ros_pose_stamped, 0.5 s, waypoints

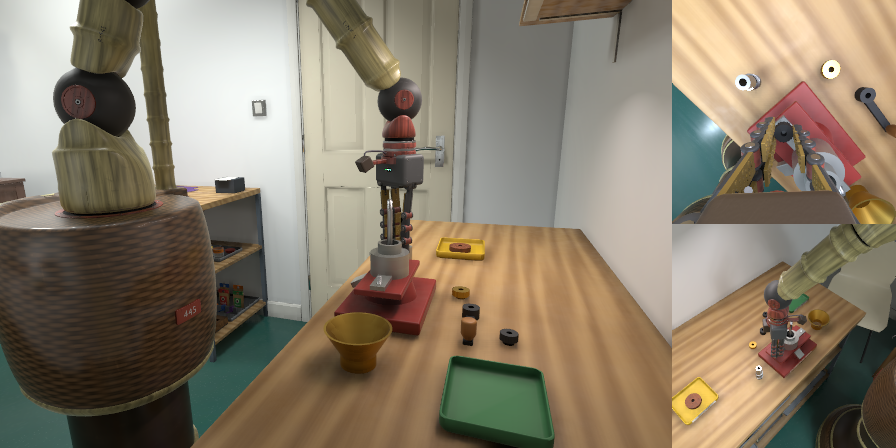R 520 269 109, 0 0 -100, 83 -56 0, 24. Base. Camera 755 -520 346, -42 88 -23, 91 42 -3
pose: {position: {x: 0.5196, y: 0.2693, z: 0.1088}, orientation: {x: -0.884, y: -0.467, z: 0.000, w: 0.001}}
gripper: {position: 0.0242}
base: {forward: 0.0000, left: 0.0000, turn_left: 0.000}

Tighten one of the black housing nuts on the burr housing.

pose: {position: {x: 0.5194, y: 0.2687, z: 0.1095}, orientation: {x: -0.991, y: 0.133, z: 0.000, w: 0.000}}
gripper: {position: 0.0144}
base: {forward: -0.0002, left: 0.0001, turn_left: 0.000}
